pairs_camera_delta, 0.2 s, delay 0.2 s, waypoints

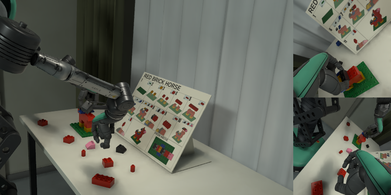R -148 157 1011, -7 96 28, -54 -27 80, 11, tips 18 29 106, 17 66 107, 6 44 74, -10 40 66, -22 39 59. L -251 44 1348, -16 89 42, -85 9 -51, 15, tips 15 -26 124, 15 -67 125, 7 -45 63, -10 -43 56, -22 -42 51. Camera 537, 6 -96 -27

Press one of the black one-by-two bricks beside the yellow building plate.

R: position x=+0 y=-1 z=-1 rotation rx=-0.4 ry=-0.1 rz=+0.1 grip=-1 thumb thumb_x=+0 thumb_y=+0 thumb_z=+0 index index_x=+1 index_y=-1 index_z=+0 middle middle_x=+0 middle_y=+0 middle_z=+0 ring ring_x=+0 ring_y=+0 ring_z=+0 little little_x=+0 little_y=+0 little_z=+0 | L: position x=-2 y=+6 z=+8 rotation rx=-0.3 ry=+0.2 rz=-0.2 grip=-15 thumb thumb_x=+1 thumb_y=-16 thumb_z=-4 index index_x=+2 index_y=+16 index_z=-5 middle middle_x=+0 middle_y=+0 middle_z=+0 ring ring_x=+0 ring_y=+0 ring_z=+0 little little_x=+1 little_y=+1 little_z=+0
